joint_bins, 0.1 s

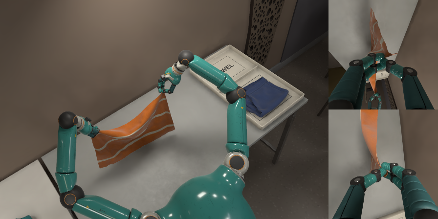R joints 131 72 -61 76 115 -94 40, 577 -190 1191, 27 44 -86, 95 0 30, 0, tips 0 -1 142, 12 4 145, -12 5 145. L joints 129 70 -57 74 -70 98 44, 583 197 1187, 27 -39 -88, 96 7 26, 0, tips 0 1 141, 12 -5 145, -12 -1 143. Torso joints 384. Base. Camera -367 364 2367, 55 -32 -77, -58 -81 -7

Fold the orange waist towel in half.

128 128 128 128 128 128 128 0 128 128 128 128 128 128 128 128 128 128 128 128 128 128 128 128 0 128 128 128 128 128 128 128 128 128 128 128 115 128
